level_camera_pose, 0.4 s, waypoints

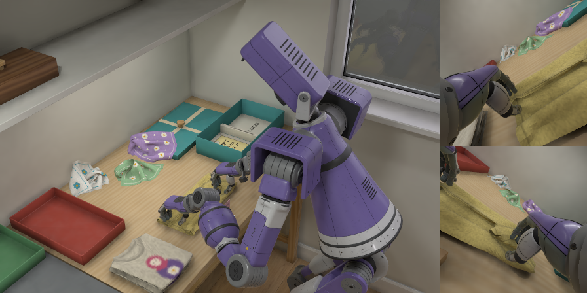R 1 1247 1591, -17 98 10, -83 -20 52, 30, tips 15 25 124, 21 70 125, 4 70 125, -13 70 122. L -162 1251 1421, -19 97 12, 82 22 -52, 30, tips 15 -24 124, 21 -70 125, 4 -70 125, -13 -70 121. Base. Camera 1281, 0 55 83, 100 0 0
R500812648483598510417480552030t500500500i500500500m500500500r500500500 L459813605481597512582522448030t500500500i500500500m500500500r500500500 B500500500

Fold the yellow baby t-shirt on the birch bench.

R502812647486599509417483553030m500499500r500500499 L460813605483598511583520448030m500501500
